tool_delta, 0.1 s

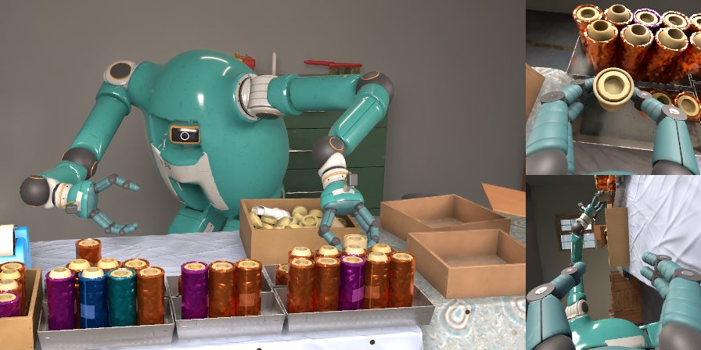R -287 556 1819, 98 9 -18, -9 100 1, 78, tips 0 -48 145, 12 48 147, -12 47 147. L 194 549 1555, 18 66 -73, -97 0 -25, 39, tips 0 28 145, 12 -27 146, -12 -28 146. Camera 644, 1 25 97, 100 -2 0

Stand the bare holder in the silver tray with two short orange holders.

R500500500500500500499t500500500i500500500m500500500 L487497510499500499485t500468487i500523492m500525491
